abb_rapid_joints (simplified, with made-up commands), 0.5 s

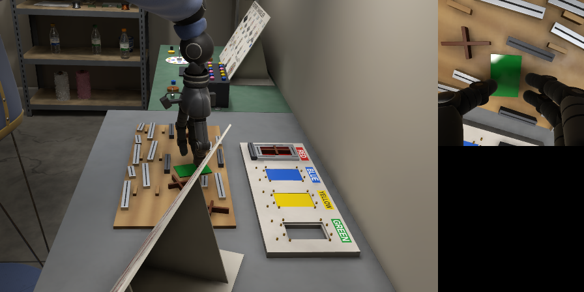R joints 116 20 -116 110 -67 18 60, 695 -8 52, -1 0 -100, -47 88 0, 42, tips 0 -33 177, 15 31 178, -15 31 178. Torso joints 530. Base. Camera 854 -1009 561, -9 90 -43, 99 12 4
MoveAbsJ [116.1,19.6,-115.7,109.5,-66.7,17.9,59.8], v10, fine, tool0;
g_MoveTo 41.6;
Set_thumb [0.0,-32.9,176.6];
Set_index [15.2,31.2,178.0];
Set_middle [-15.2,31.2,177.8];
Set_torso [530.2];
Set_base [0.0,0.0,0.0];

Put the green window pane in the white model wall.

MoveAbsJ [116.1,20.3,-115.8,110.0,-66.8,17.7,59.4], v20, fine, tool0;
g_MoveTo 41.2;
Set_thumb [0.0,-33.3,176.6];
Set_index [15.2,30.9,178.0];
Set_middle [-15.2,30.9,177.8];
Set_base [0.3,-0.1,0.0];
